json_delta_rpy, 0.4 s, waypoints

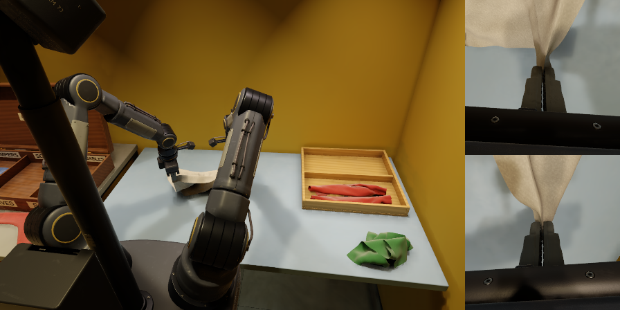R 629 -134 905, 20 10 -98, 87 43 22, 2. L 519 94 913, 21 11 -97, -87 -44 -24, 2. Base. Camera -360 -339 1634, 81 17 -56, 16 -98 -7

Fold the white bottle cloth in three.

{"right": {"position": {"x": 6.8, "y": -1.1, "z": 52.3}, "rotation": {"roll": 0.9, "pitch": -1.2, "yaw": -6.7}, "grip": 0.00}, "left": {"position": {"x": 34.0, "y": 10.4, "z": 48.6}, "rotation": {"roll": 0.4, "pitch": -0.5, "yaw": -7.0}, "grip": 0.00}, "base": {"forward": 0.0, "left": 0.1, "turn_left": 0.0}}
